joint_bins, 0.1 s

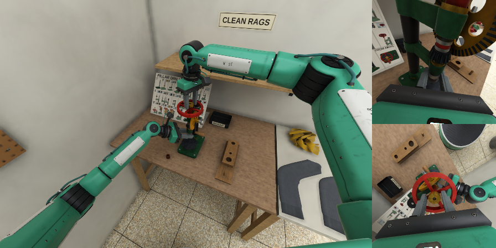R joints 102 21 -96 79 -78 90 -160, 664 -72 330, 0 1 -100, -61 80 0, 38. L joints 43 17 -49 80 87 -49 -51, 668 -73 134, 18 -89 -41, -98 -20 0, 27. Torso joints 674. Head -5 42. Camera 139 -7 691, 74 -6 -67, -9 -100 0

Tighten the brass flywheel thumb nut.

128 128 128 128 128 128 128 0 128 128 128 128 128 128 128 0 128 128 128
